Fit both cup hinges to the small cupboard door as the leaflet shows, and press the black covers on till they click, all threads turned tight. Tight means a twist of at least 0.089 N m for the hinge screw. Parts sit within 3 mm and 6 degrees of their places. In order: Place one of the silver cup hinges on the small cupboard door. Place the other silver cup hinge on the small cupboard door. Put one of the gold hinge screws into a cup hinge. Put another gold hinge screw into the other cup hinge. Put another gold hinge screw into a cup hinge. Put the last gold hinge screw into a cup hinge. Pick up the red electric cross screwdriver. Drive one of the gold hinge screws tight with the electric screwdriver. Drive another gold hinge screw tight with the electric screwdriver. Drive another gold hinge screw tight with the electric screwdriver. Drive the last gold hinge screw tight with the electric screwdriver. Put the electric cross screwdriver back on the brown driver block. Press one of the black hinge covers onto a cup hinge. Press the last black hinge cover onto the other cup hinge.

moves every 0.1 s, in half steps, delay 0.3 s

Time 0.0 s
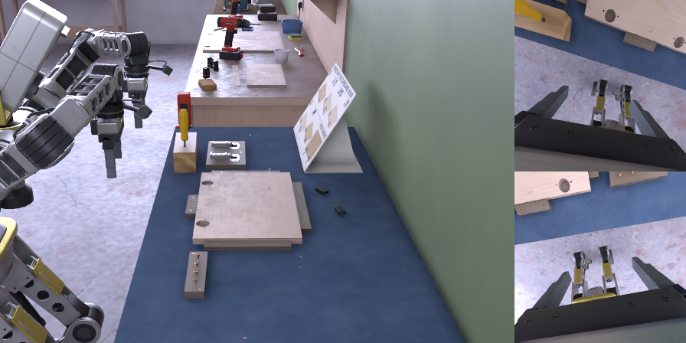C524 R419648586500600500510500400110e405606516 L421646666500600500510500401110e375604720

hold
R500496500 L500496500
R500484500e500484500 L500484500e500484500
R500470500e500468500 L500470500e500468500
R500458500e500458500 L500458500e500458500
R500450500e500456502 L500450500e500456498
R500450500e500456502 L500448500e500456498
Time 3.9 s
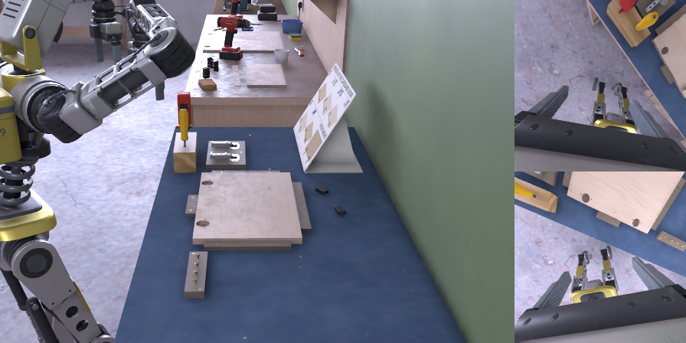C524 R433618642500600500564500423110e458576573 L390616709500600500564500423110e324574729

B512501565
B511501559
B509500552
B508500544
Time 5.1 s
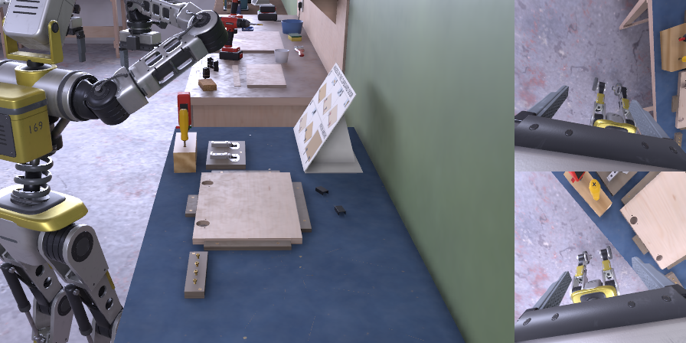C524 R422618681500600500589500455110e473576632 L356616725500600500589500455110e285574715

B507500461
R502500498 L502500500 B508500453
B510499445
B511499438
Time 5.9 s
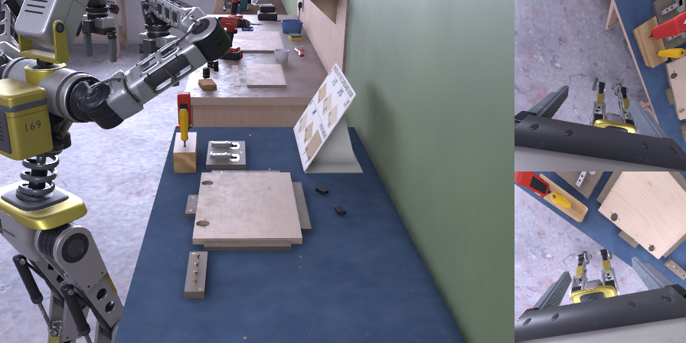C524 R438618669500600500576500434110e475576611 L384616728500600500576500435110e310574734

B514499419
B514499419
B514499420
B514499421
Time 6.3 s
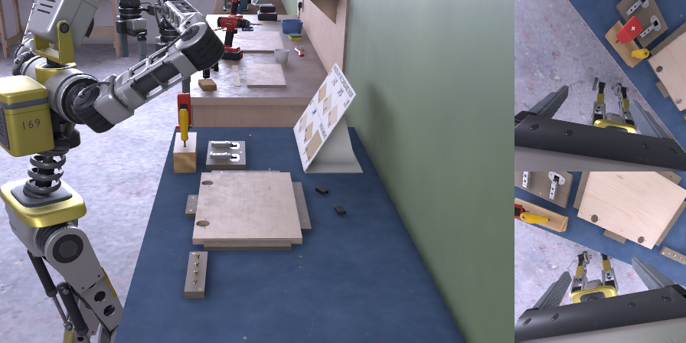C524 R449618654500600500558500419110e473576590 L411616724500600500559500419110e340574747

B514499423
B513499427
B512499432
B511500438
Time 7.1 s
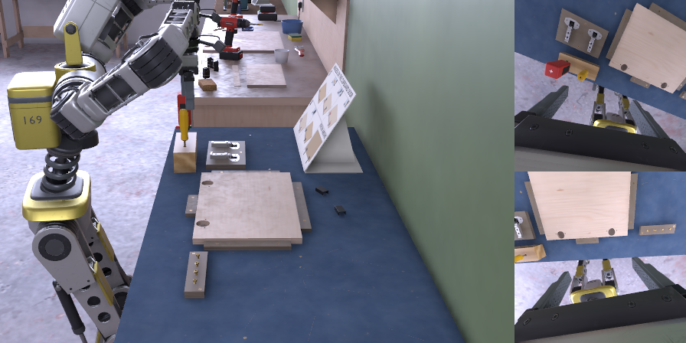C524 R461618620500600500516500401110e450576549 L458616699500600500516500401110e409574750

L498500502 B504500477
R500500502 B502500486
hold
hold
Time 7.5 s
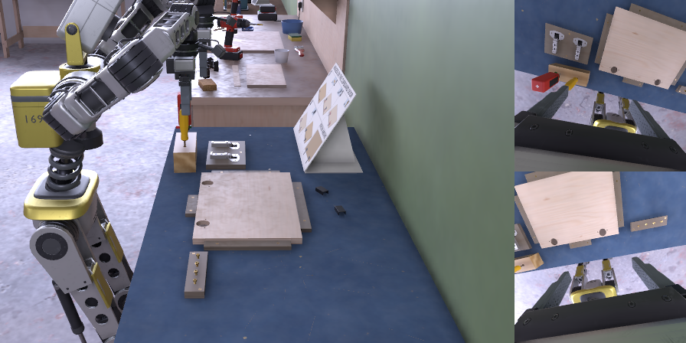C524 R461618611500600500505500400110e443576542 L466616690500600500506500400110e423574747

hold
hold
hold
R500502498500500500494 L500502502500500500496
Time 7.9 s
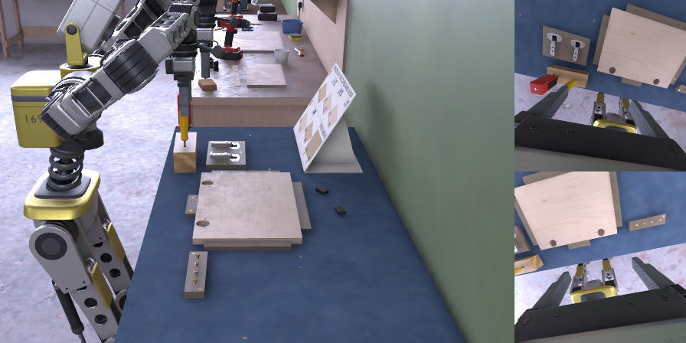C524 R461618611500600500505500400110e443576542 L467616690500600500505500400110e424574747

R501518490 L505518512
R504536480500500500484 L510536525500500500488
R509560467 L516558541500502500500
R510578457500500500487 L519576553500502500490
R510586451500502500500e484548455 L521584558
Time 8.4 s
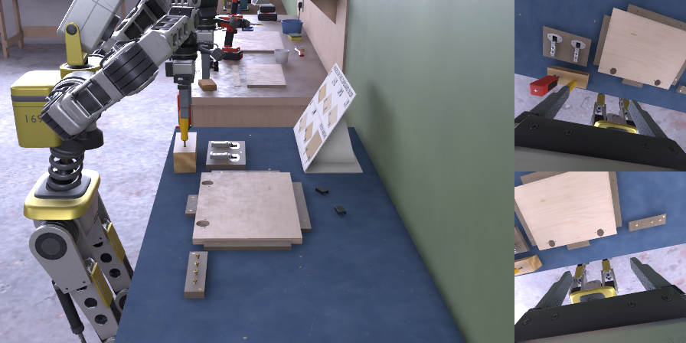C524 R461622608500600500505500400093e443578539 L468620693500600500505500400097e423577749

R510588449500502500488e480548456 L523586560500502500490e487544529
R510588449e480550458 L521586560e486540525
R510588449500500500488e476550460 L521584560502502500487
R510590449 L521586560
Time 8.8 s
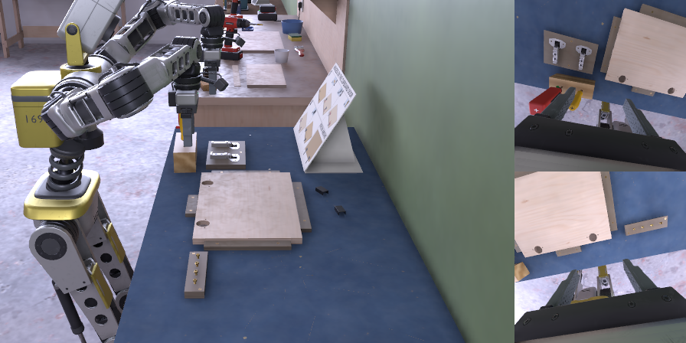C524 R463640598500600500504500400068e440589530 L472637705500600500504500400077e421587756

R510590451500502500488 L521588556
R512588451 L518592549
R512588449498500500487 L513598537
R510588449 L508600521
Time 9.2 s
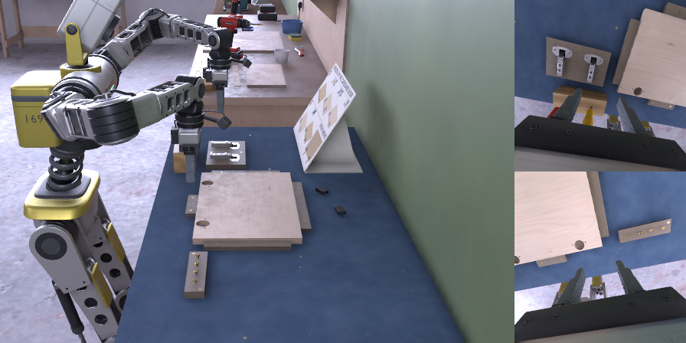C524 R465658588500600501504501400044e436597523 L476654716500600500503500400064e419594759

R510588449500500498491 L503598510e510542503
R511582445500502498500 L500580502500502498500
R513572441 L500556500
R511550445e475510488 L500528500
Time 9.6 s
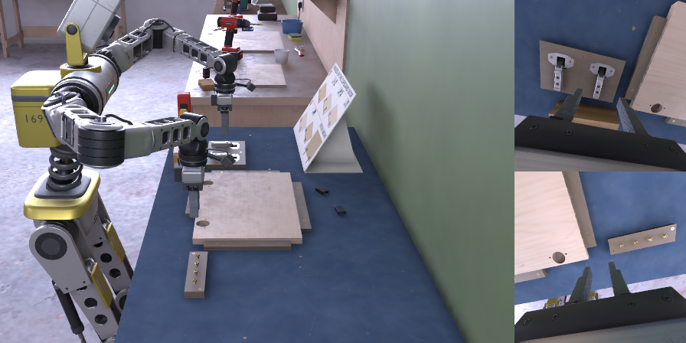C524 R467677577499600500503500400022e431607518 L479675723500600500503500400064e420602761

R508526457
R506508477 L500500500
hold
R500500498
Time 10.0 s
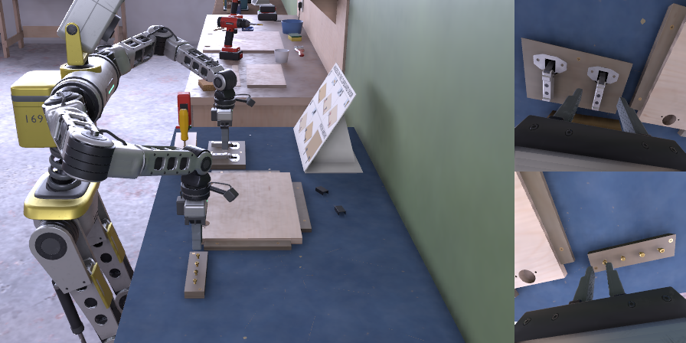C524 R470691565500600500502500400022e425612515 L479686723500600500502500400064e422607761

hold
hold
hold
hold
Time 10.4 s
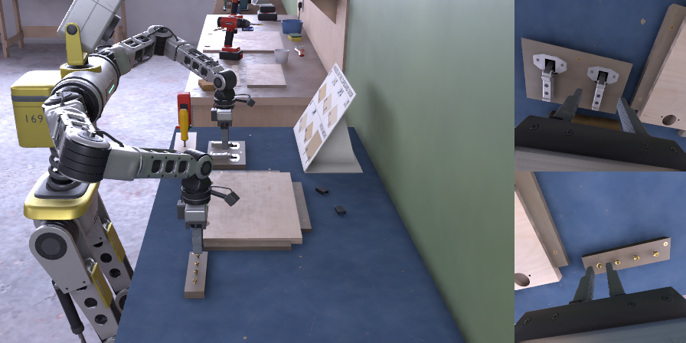C524 R470691563500600500502500400022e423613514 L479686723500600500502500400064e422607761

L500516500500500500482
L498530502500498500472
L498536502
L498534500
L500530500
L500526500
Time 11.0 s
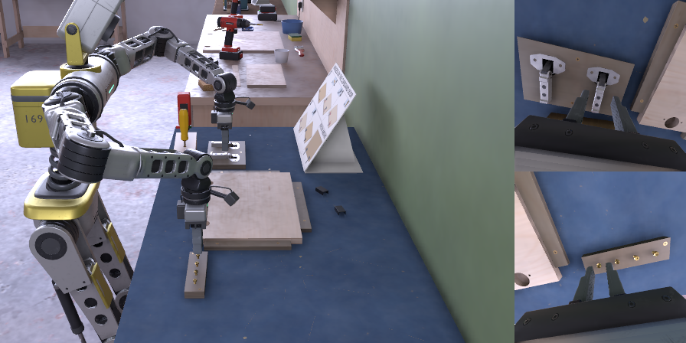C524 R470691563500600500502500400022e423613514 L479689723500600500502500400036e423608761

hold
L500504500
hold
L500500500500500500464
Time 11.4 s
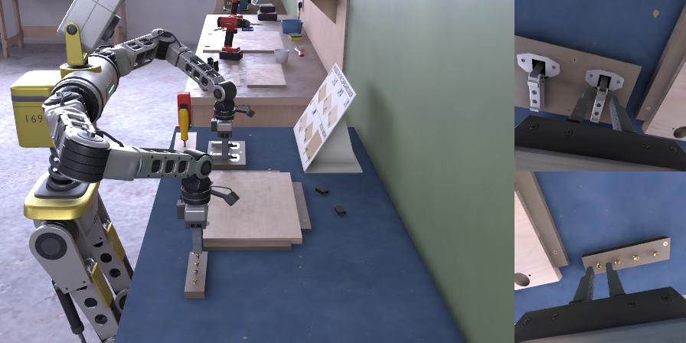C524 R470691564500600500502500400022e423613514 L479696723500600500503500400036e424611760

hold
hold
hold
hold
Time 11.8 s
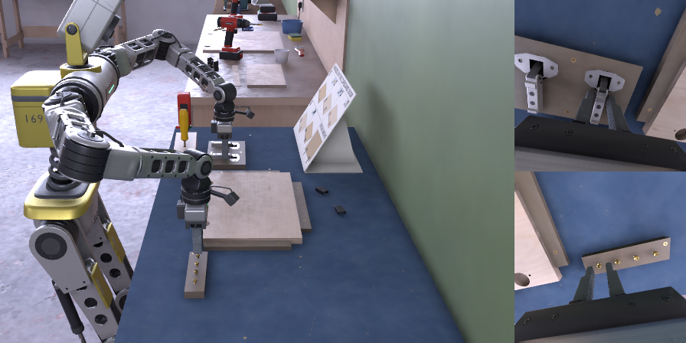C524 R470691564500600500502500400022e423613514 L479696723500600500503500400016e424611760

hold
L500482500
L500464498
L503456488
L506460475
L512472455e530480481
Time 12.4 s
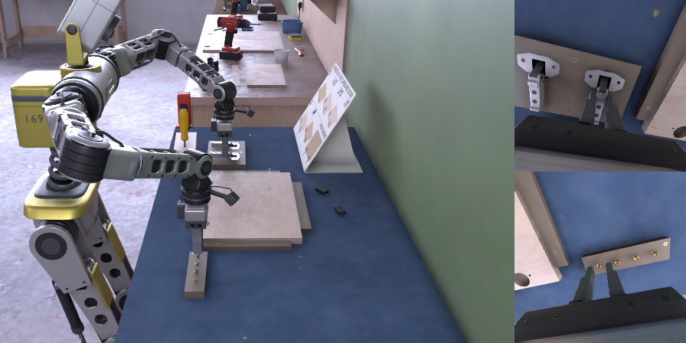C524 R470691564500600500502500400022e423613514 L479692723501600500503500400015e423610761

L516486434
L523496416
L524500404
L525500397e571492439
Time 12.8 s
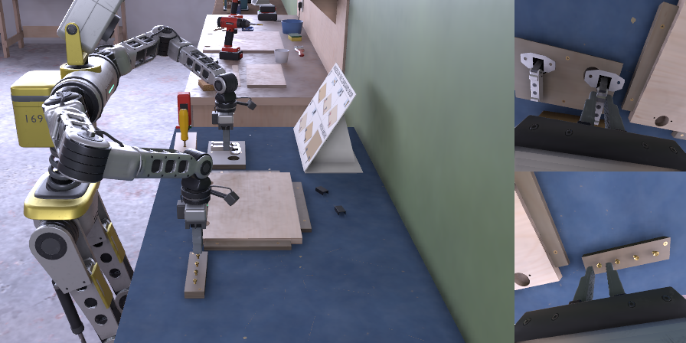C524 R470691564500600500502500400022e423613514 L480686716500600500503500400015e426607759

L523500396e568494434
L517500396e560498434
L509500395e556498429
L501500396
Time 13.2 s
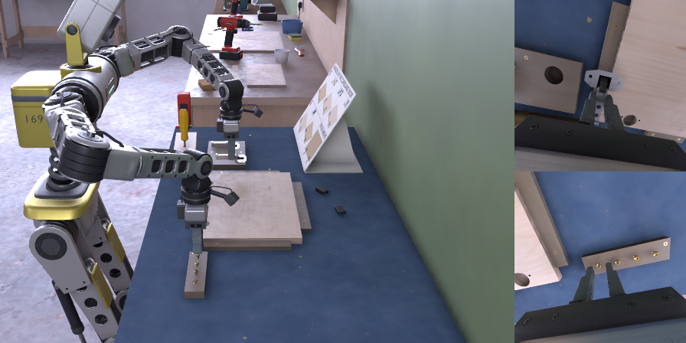C524 R470691564500600500502500400022e423613514 L486686695500600501503501400015e440605748

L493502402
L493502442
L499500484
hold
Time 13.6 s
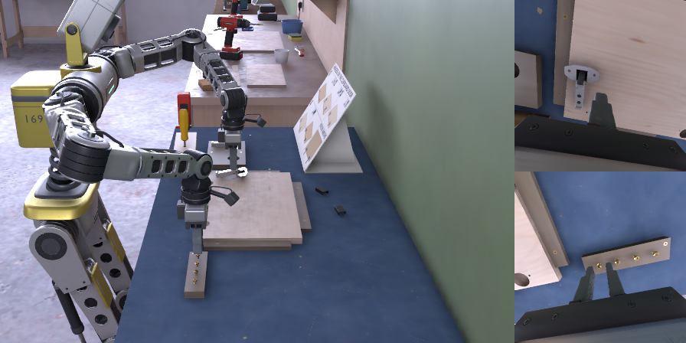C524 R470691563500600500502500400022e423613514 L487686672500600501503501400000e453605732

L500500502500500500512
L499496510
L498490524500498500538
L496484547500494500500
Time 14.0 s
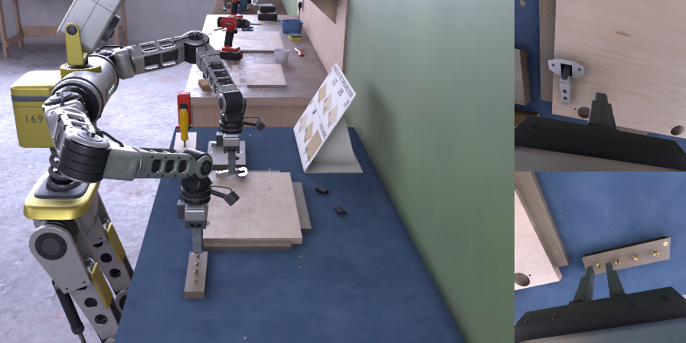C524 R470691564500600500502500400022e423613514 L486686667500600500503500400000e456606727

L496482563500494500521
L497484558498494500500
L496488543
L498492524500498500500
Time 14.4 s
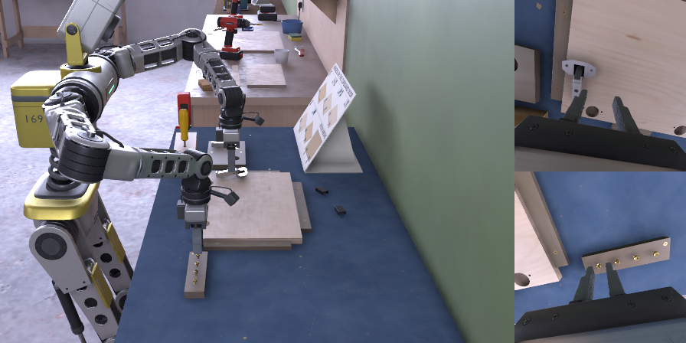C524 R470691563500600500502500400022e423613514 L486684674500600501506501400060e453605732

hold
hold
hold
hold
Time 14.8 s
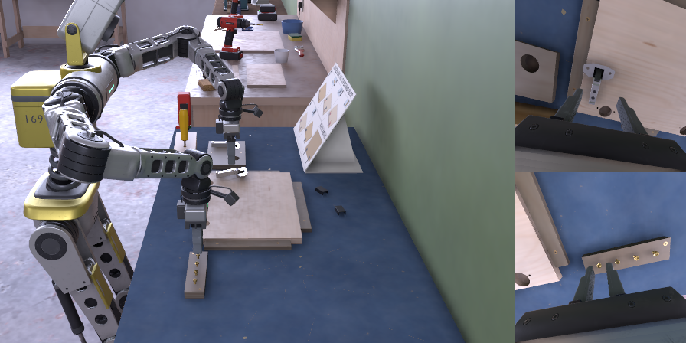C524 R470691563500600500502500400022e423613514 L485682682500600500508500400062e447604740

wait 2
L501512506501500490487
L503524510502500480474e491498511
L501530512502500478500
L501528510502500478500
L501530506501500486500
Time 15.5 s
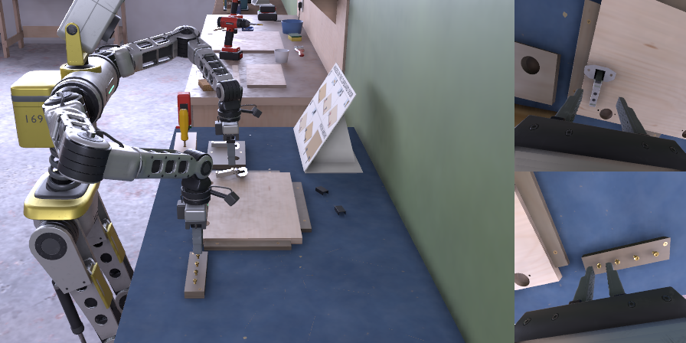C524 R470691564500600500502500400022e423613514 L485684684508600501508500400036e447604741

L500528502499500494500
L500526500
L500524500
L500514500
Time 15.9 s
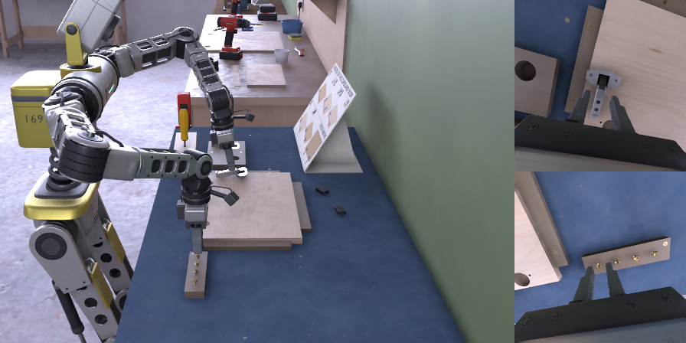C524 R470691564500600500502500400022e423613514 L486691685518598501508500400036e446606743

hold
L500500500
L500500500500500500464
hold
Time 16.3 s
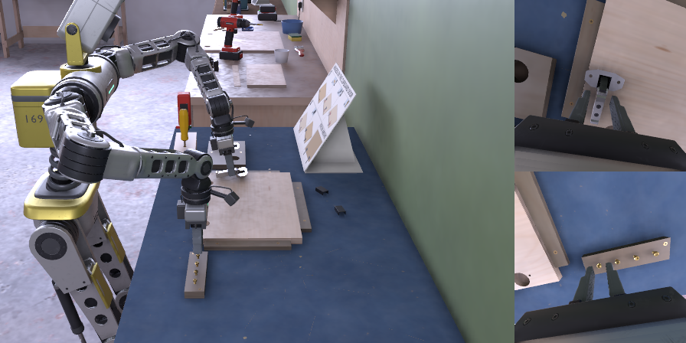C524 R470691564500600500502500400022e423613514 L486694685518598501508500400036e446608742

hold
hold
hold
hold
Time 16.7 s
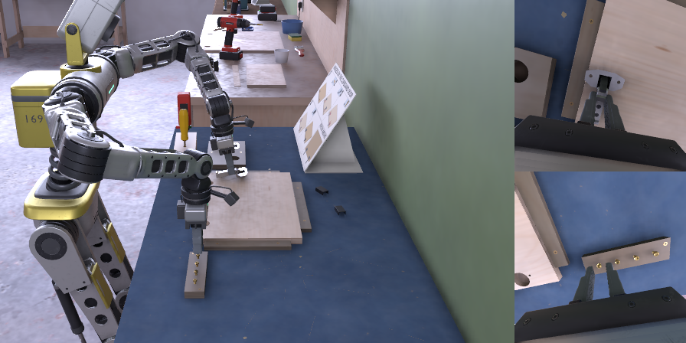C524 R470691564500600500502500400022e423613514 L486694685518598501508500400015e446608742

L500482500
L500462498
L495454486
L489460471500500502500e507474487
L481476449501502506500e523480468
L474492430501502506500e534494455
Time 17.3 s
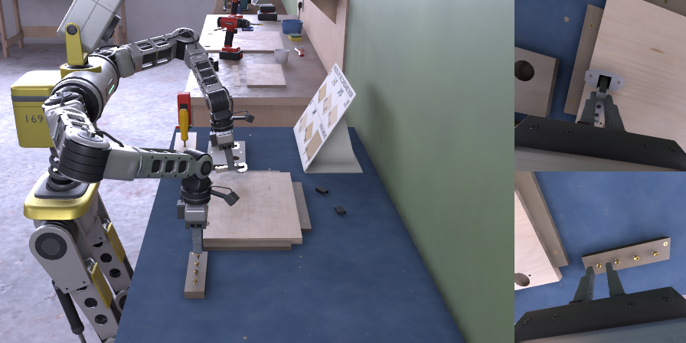C524 R470691564500600500502500400022e423613514 L485689685518598501508500400015e446607743

L466502413501502508500e544500434
L463504401499502508500e545500424
L463502397499502508500
L461504397499504508500
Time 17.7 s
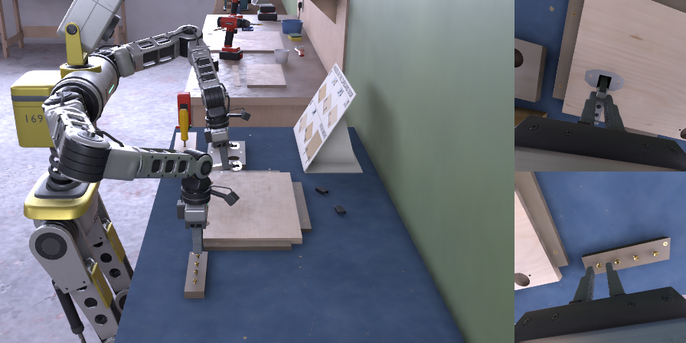C524 R470691564500600500502500400022e423613514 L481685672515599501507500400015e450603737

L459504397499504510500
L461504397499502510500
L461504397499502508500e520512406
L463504401497504508500e512510409
